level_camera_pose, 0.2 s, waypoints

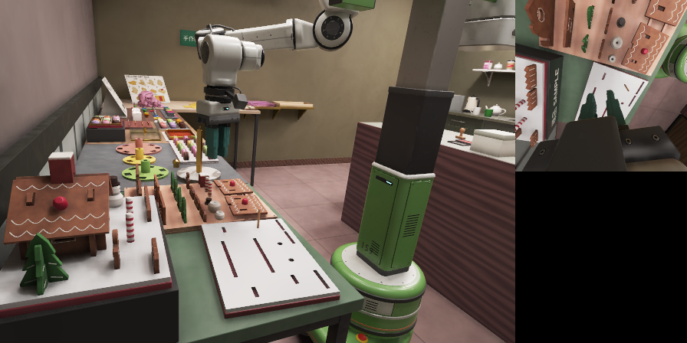R -83 199 742, 1 100 0, 67 0 74, 21. Base. Camera 404, 2 31 95, 100 -7 0
R479550435501600500567500574021 B500500500

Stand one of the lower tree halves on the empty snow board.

R471558439500600500579500562021
